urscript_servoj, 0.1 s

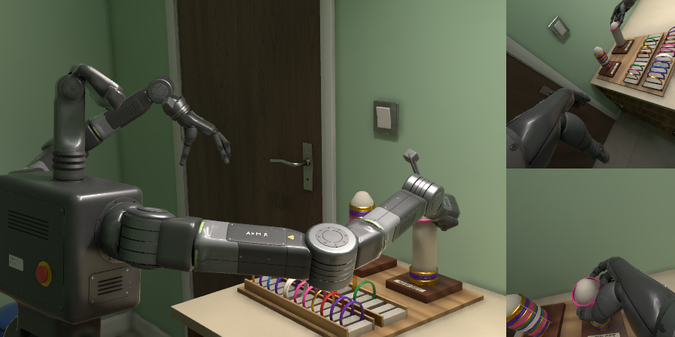R joints 83 55 -60 58 -88 42 -136, 719 -426 197, 43 66 -61, 84 -54 1, 42, tips 15 8 124, 15 85 126, 7 45 63, -10 43 56, -22 42 51. L joints 105 39 -66 84 92 -83 4, 565 154 295, 0 0 -100, -73 68 0, 96, tips 15 12 123, 21 -106 124, 4 -106 125, -13 -107 122, -28 -104 102. Torso joints 216. Base. Camera -743 -1186 691, 73 65 -22, 66 -75 -3
servoj([1.4461, 0.9596, -1.0431, 1.0116, -1.5434, 0.7410, -2.3818]) # right
rq_move(143) # right
set_thumb([0.015, 0.008, 0.124]) # right
set_index([0.015, 0.085, 0.126]) # right
set_middle([0.007, 0.045, 0.063]) # right
set_ring([-0.010, 0.043, 0.056]) # right
set_little([-0.022, 0.042, 0.051]) # right
servoj([1.8379, 0.6867, -1.1482, 1.4697, 1.5973, -1.4456, 0.0729]) # left
rq_move(0) # left
set_thumb([0.015, 0.012, 0.123]) # left
set_index([0.021, -0.106, 0.124]) # left
set_middle([0.004, -0.106, 0.125]) # left
set_ring([-0.013, -0.107, 0.122]) # left
set_little([-0.028, -0.104, 0.102]) # left
set_torso([0.216])
set_base([0.000, 0.000, 0.0000])

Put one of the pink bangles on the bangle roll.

servoj([1.3406, 0.9713, -0.9807, 1.0172, -1.4310, 0.6457, -2.4554]) # right
rq_move(183) # right
set_thumb([0.016, 0.020, 0.124]) # right
set_index([0.016, 0.073, 0.125]) # right
set_ring([-0.011, 0.043, 0.055]) # right
set_little([-0.021, 0.041, 0.051]) # right
servoj([1.8376, 0.6866, -1.1483, 1.4687, 1.5972, -1.4454, 0.0719]) # left
set_base([0.000, 0.000, 0.0002])
